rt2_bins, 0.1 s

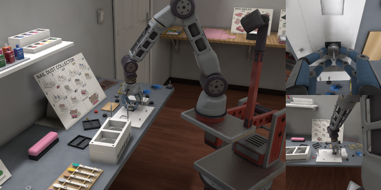R 638 -277 811, -13 -11 -99, 56 -83 2, 29, tips 18 -22 147, 18 23 147, -18 13 145, -18 -11 144. Base. Camera 1489 954 1530, -55 -73 -40, -80 60 0

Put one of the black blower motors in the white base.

0 128 128 128 128 128 128 226 128 126 129 128 132 129 128 128 128 128 128 128 128 128 128
